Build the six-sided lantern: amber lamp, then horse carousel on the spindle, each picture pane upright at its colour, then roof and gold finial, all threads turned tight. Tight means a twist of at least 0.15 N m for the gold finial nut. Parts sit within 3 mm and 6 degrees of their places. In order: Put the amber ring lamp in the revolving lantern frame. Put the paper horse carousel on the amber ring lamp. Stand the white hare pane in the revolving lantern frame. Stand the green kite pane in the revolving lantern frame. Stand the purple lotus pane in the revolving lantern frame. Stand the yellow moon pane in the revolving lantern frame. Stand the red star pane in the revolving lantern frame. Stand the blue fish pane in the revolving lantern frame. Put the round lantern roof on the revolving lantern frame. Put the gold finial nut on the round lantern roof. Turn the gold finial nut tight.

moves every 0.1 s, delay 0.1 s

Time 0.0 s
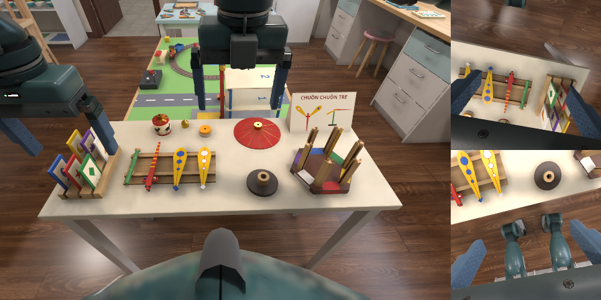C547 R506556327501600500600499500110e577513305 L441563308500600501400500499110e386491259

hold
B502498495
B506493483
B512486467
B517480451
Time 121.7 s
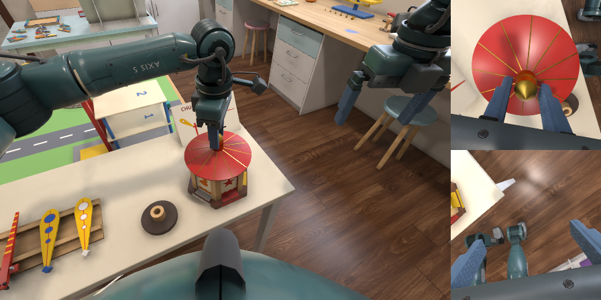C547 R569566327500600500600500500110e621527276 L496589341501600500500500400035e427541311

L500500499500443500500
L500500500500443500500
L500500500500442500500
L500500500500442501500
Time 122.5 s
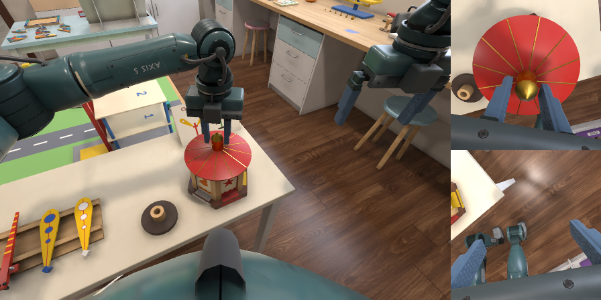C547 R569566327500600500600500500110e621527276 L496589341501600500600499499035e427542311

L501500499500442501500
L501501500500442500500
L500501500500442500500
L500500500499442500500e500499500
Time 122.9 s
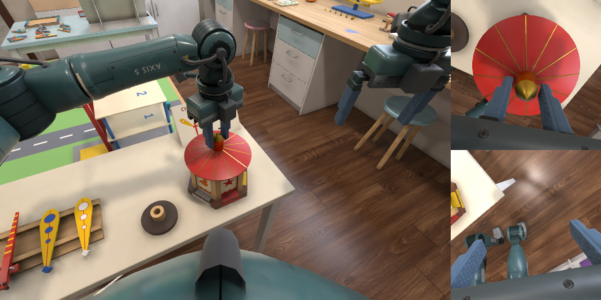C547 R569566327500600500600500500110e621527276 L496589341501600500568499574035e427543311

L500499500499443500500
L500500500500446500500
L500501500500465501500
hold
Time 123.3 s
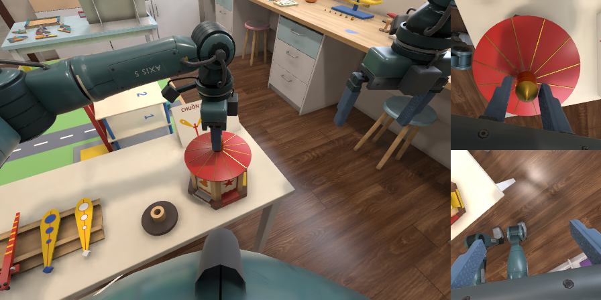C547 R569567327500600500600500500110e621527276 L496590341501600500497500600035e427544310

L500499501500498500500
hold
L500500500500500500485
hold
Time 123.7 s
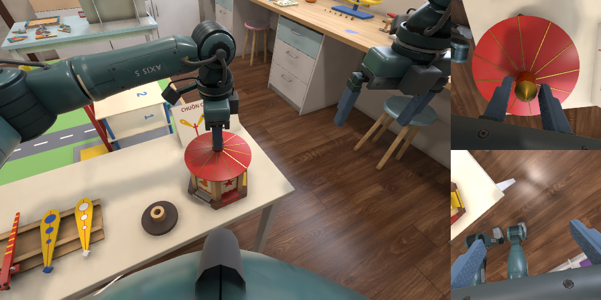C547 R569567327500600500600500500110e622527276 L496590341501600500491500600035e427544311

hold
hold
L500500499500504500500
L500501499500523500492
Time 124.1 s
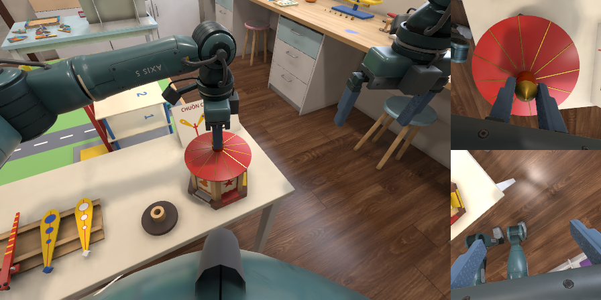C547 R569567327500600500600500500110e621527276 L496590341500600500492500600027e427544311

L500501499500544499500
L500502499500556499500
L500502499500559500500
L500502499500559500500
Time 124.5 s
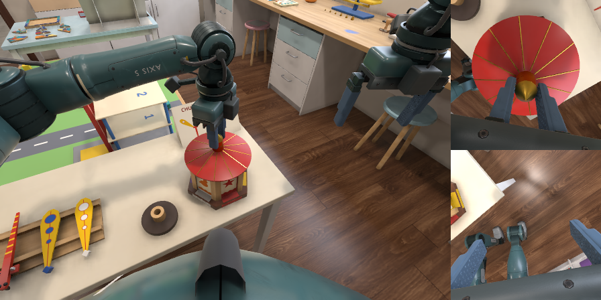C547 R569567327500600500600500500110e622527276 L496590341501600500560500580027e427543311

L500502499500559500500
L499502499500558499500
L499502499500558499500
L499502499500558500500
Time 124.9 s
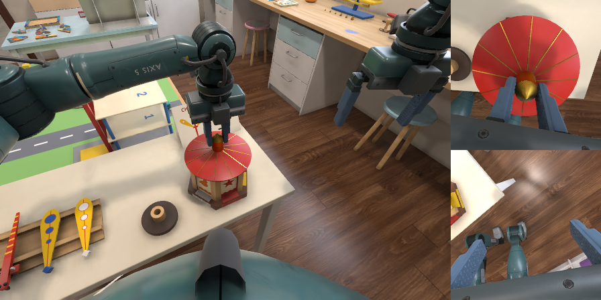C547 R569567327500600500600500500110e621527276 L496590341501600500600499510027e427542311

L499502499500559500500
L499502499500559500500
L499502499500559499500
L499502499500559499500
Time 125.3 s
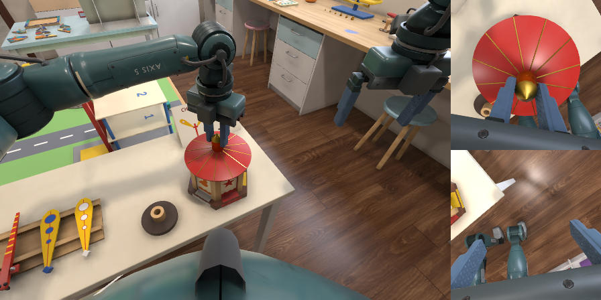C547 R569567327500600500600500500110e621527276 L496590341500600500580500441027e427542311

L499502500500558500500
L499502500500559500500
L499502500500559500500
L499502500500559500500
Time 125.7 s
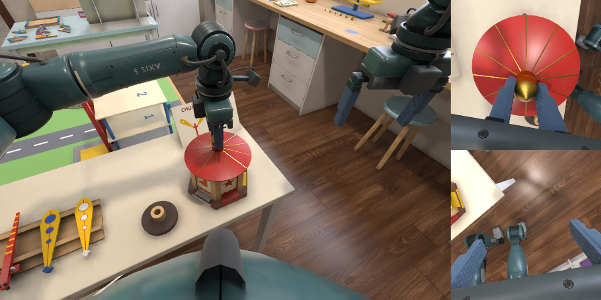C547 R569567327500600500600500500110e621527276 L496590341501600500510500401027e427542311

L499502500500559500500
L500502500500558500500
L500502500500558500500
L500502500500558499500
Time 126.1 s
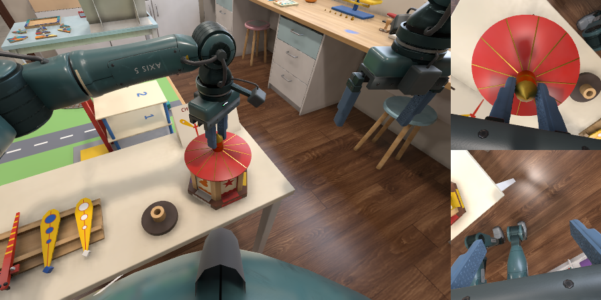C547 R569567327500600500600500500110e621527276 L496590341500600500425500434027e427541311

L500502500500558499500
L500502500501558499500
L500502500501559499500
L500502500500559500500
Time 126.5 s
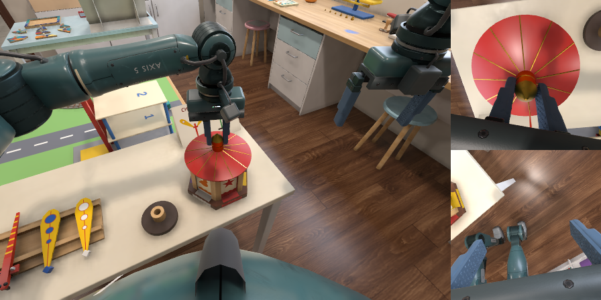C547 R569567327500600500600500500110e621527276 L496590341501600500400501500027e427541311

L500502500500558500500
L500502499500558500500
L500502499500554500500
L500502499500535500500
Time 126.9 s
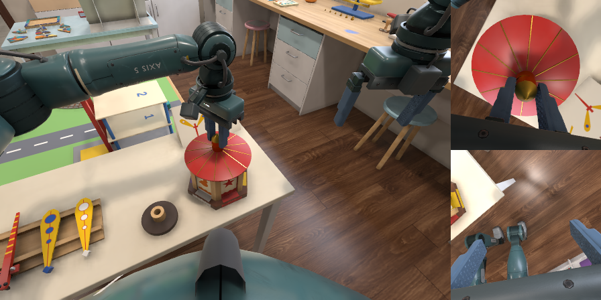C547 R569567327500600500600500500110e621527276 L496590341500600500433500574027e427541311

hold
L500502500500503500500
hold
hold
L500502499500500500510
